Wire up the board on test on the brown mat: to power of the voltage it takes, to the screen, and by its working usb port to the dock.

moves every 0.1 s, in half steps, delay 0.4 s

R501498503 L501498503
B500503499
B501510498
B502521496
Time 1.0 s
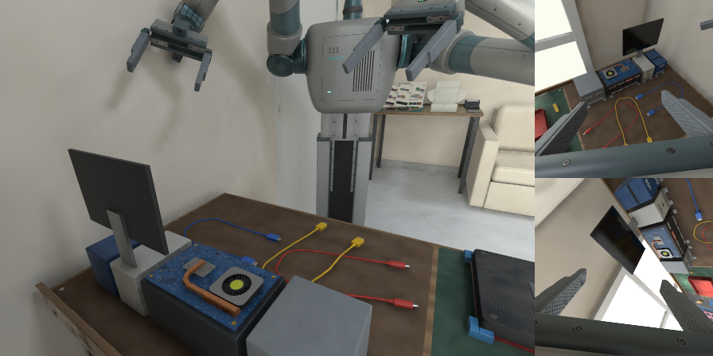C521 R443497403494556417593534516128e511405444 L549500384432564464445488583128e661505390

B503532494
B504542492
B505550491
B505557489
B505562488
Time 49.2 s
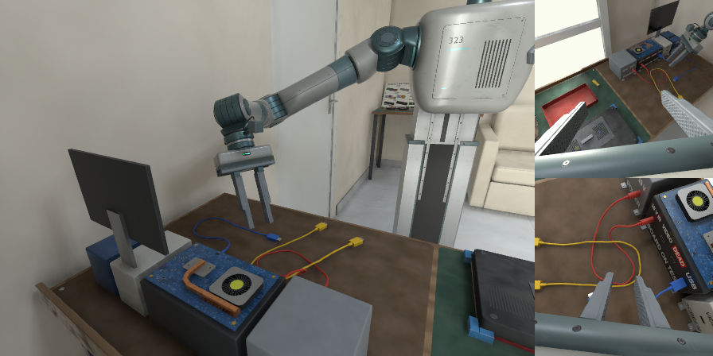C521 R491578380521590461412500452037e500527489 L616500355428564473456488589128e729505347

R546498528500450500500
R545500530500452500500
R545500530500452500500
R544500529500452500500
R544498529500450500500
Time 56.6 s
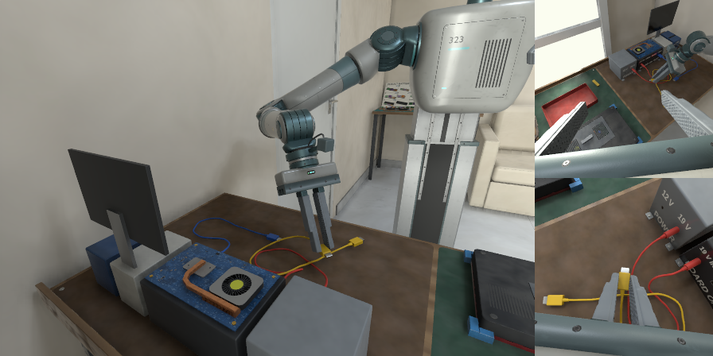C521 R523586365515589457405501467019e503532479 L616500355428564473456488589128e729505347

R449498497500548500500
R448498499499548502500
R450496500499546502500
R451498498499546502500
R454498497499546502500
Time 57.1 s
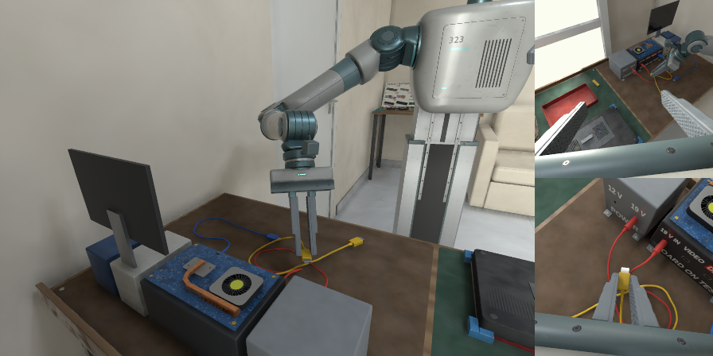C521 R513586362499589454400500502019e504534477 L616500355428564473456488589128e729505347

R456498496499546502500
R461500492499540502500
R463500484500528500500
R461502476500516500500
R466504470
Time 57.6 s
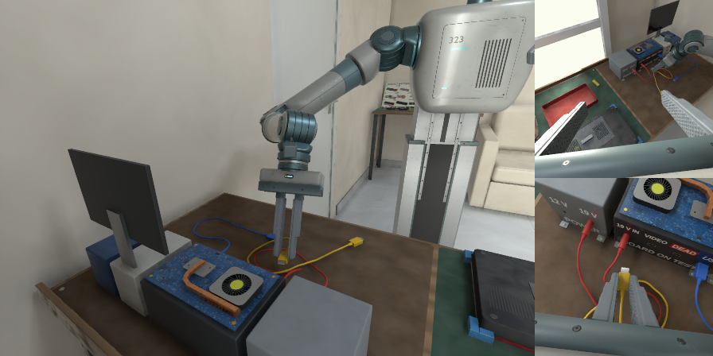C521 R501586361483589457407500537019e506536475 L616500355428564473456488589128e729505347

R473504471
R486502481
hold
hold
R502496501
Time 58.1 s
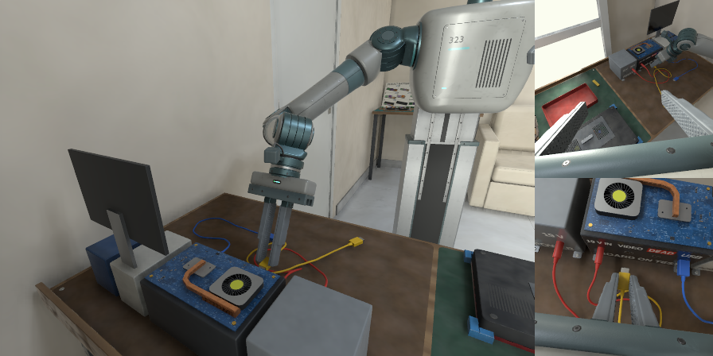C521 R493587357475589461416500554019e509538468 L616500355428564473456488589128e729505347

hold
hold
R497498496
R493496492
R492496489
R493496487
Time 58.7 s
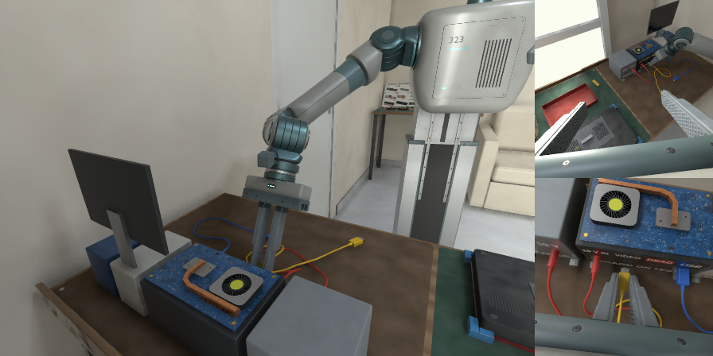C521 R491587355475589461416500554019e509538466 L616500355428564473456488589128e729505347

R495498488
R495498488
R492498489
R492498486
R488498480
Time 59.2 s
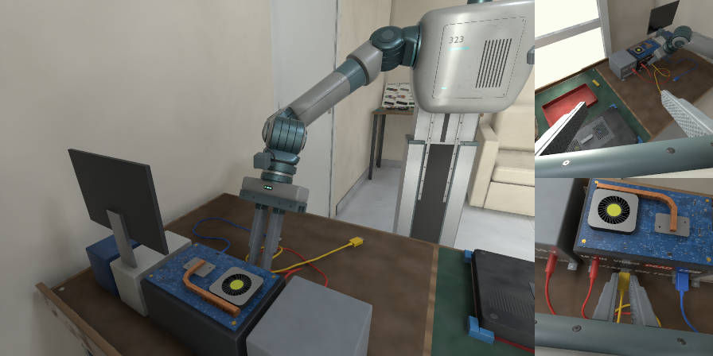C521 R489587353475589461416500554019e510537464 L616500355428564473456488589128e729505347

R486498476
R487498479
hold
hold
hold
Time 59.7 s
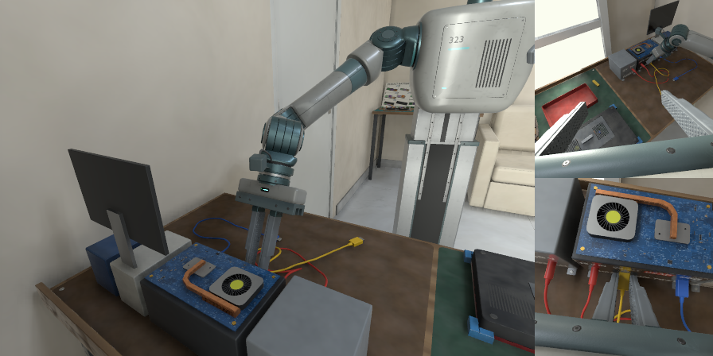C521 R487587350476589462416500554019e511537461 L616500356428564473456488589128e729505347

R493498492
R498498499
R501498503
R503498504
hold
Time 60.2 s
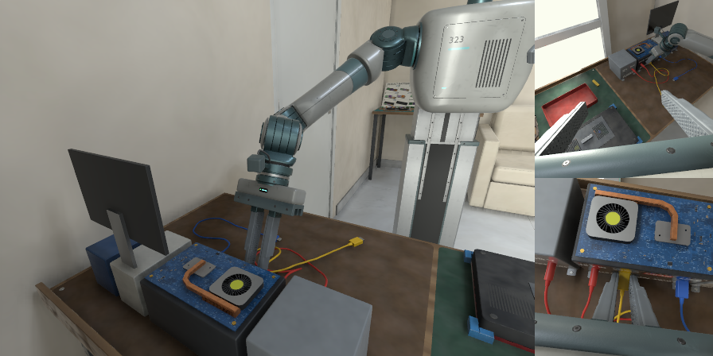C521 R487587350476590463416500555019e511536459 L617500356428564473456488589128e729505347

hold
hold
hold
hold
R503498504500500500515
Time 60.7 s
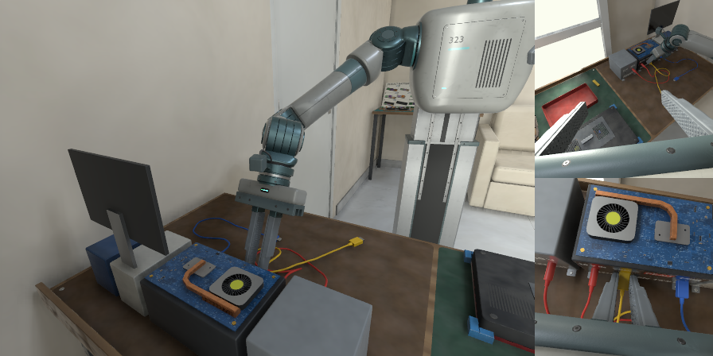C521 R488587350475589461416500554019e510537461 L616500355428564473456488589128e729505347

hold
hold
hold
R504490505
R507476508
R512464516500492500500
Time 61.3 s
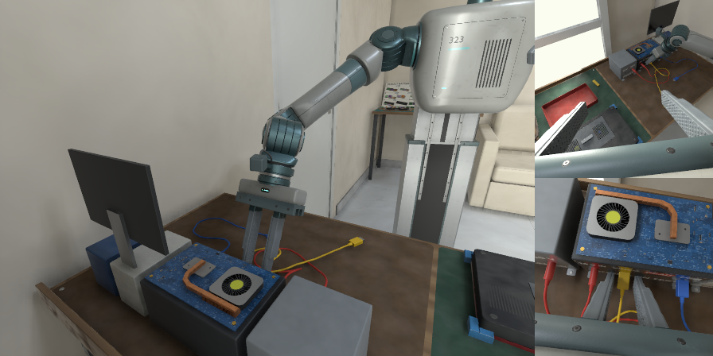C521 R488587351475589461416500555034e510537461 L616500355428564473456488589128e729505347

R517456519500478500500
R522458522500466500500e474474531
R527462522500458500500
R531470522500454500503
R535480519500450500500
R538490521500450500500
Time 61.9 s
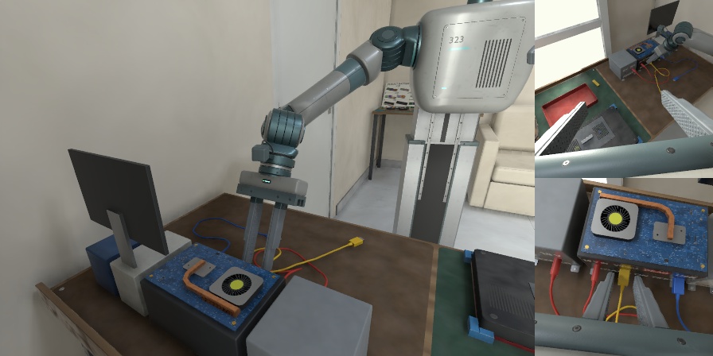C521 R489583352477589460414500551034e509535464 L616500355428564473456488589128e729505347

R541494521500450500500
R543496522500452500500
R546498521501450498500
R546500521501450498500
R547500522500450500500
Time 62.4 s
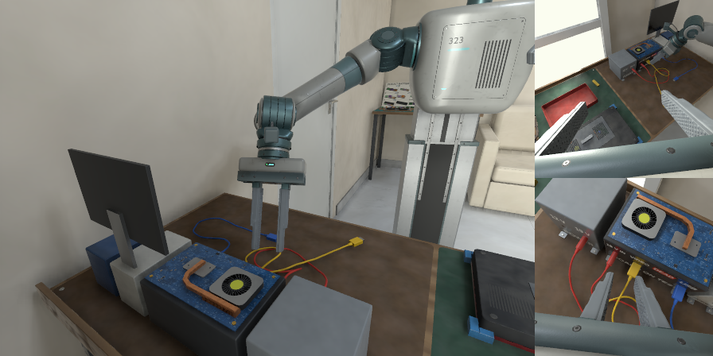C521 R495578357491589455402500519037e504530472 L616500355428564473456488589128e729505347

R549500523500452500500
R548500524500452500500
R548500524500452500500
R545500525500450500500
R547500526501450498500
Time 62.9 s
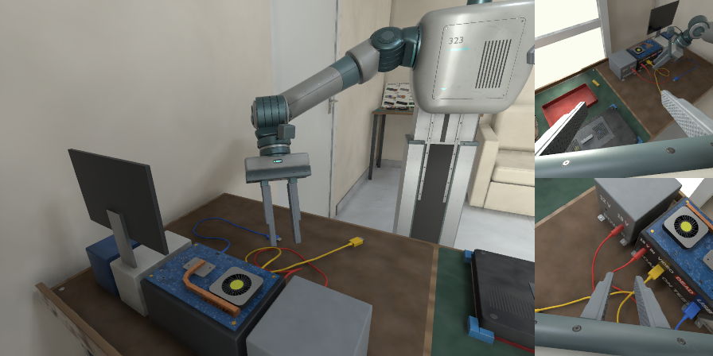C521 R504578361508589455402500482037e502528476 L616500355428564473456488589128e729505347

R545500525501450498500
R547500526500452500500
R545500525500452500500
R547500526500452500500
R545500525500450500500
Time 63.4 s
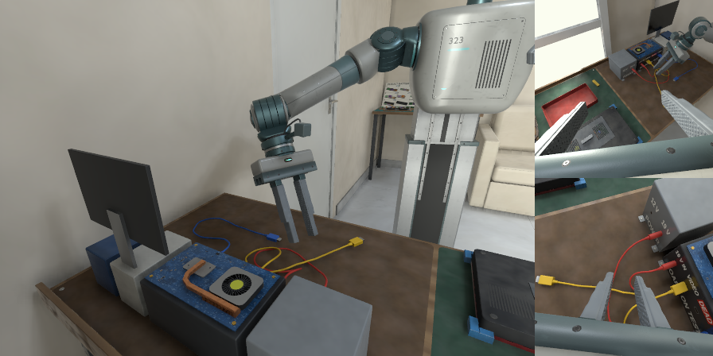C521 R514578366523589461414500448037e501528477 L616500355428564473456488589128e729505347

R545500527500450500500
R545500527500450500500
R544500529500452500500
R544500529500452500500
R544500529502452501500
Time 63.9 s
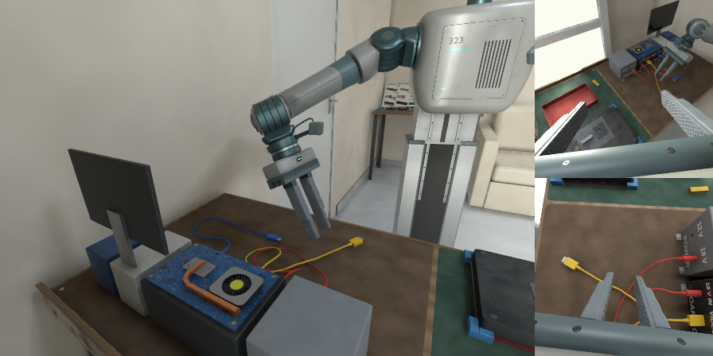C521 R524579371536589472438500421037e502528475 L616500355428564473456488589128e729505347

R542502528502450501500
R540504527500450500500
R538508526500450500500
R536510527500452500500
R534514526500452500500
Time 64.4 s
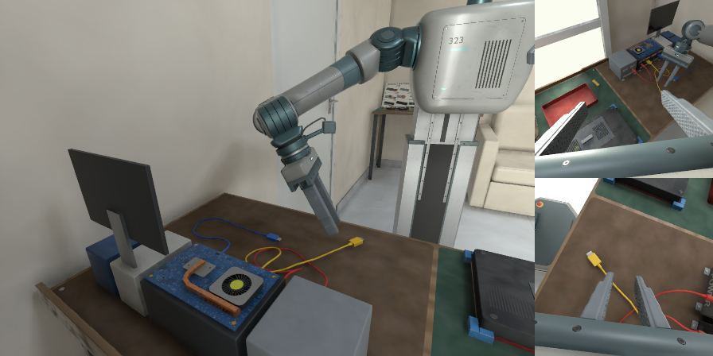C521 R533579377544589486471500404037e503528471 L616500355428564473456488589128e729505347

R532518525500452500500
R529522523500452500500
R527524522500452500500
R525526521500452500500
R521524516499458502500
